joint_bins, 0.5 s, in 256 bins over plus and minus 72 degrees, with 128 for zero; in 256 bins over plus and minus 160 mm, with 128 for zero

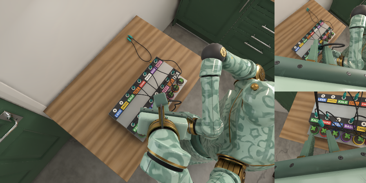R joints 137 -12 -90 106 -137 108 75, 408 144 213, 70 12 -71, 18 -98 1, 31. L joints 155 32 -92 53 -78 123 -72, 490 165 541, 17 -69 -71, -97 -26 1, 12. Torso joints 225. Base. Camera 522 321 1030, 8 -32 -95, -92 -38 5

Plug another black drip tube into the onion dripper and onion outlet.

126 128 126 128 126 127 130 71 128 128 128 128 128 128 128 0 128 128 128 128
